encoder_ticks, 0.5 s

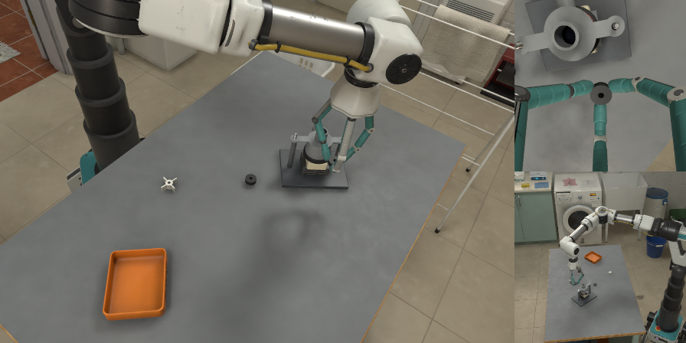R joints -40 97 25 76 -81 76 -131, 430 -622 114, 0 0 -100, 50 -86 0, 19, tips 0 -15 199, 14 8 199, -15 8 200. Torso joints 427. Base. Camera 64 -1062 706, 27 59 -76, 94 -34 7
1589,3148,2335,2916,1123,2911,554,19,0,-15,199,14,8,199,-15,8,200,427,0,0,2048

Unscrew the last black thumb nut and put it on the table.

1513,3125,2268,2858,1168,2784,724,4,0,-7,197,3,2,195,-3,2,195,427,0,0,2048
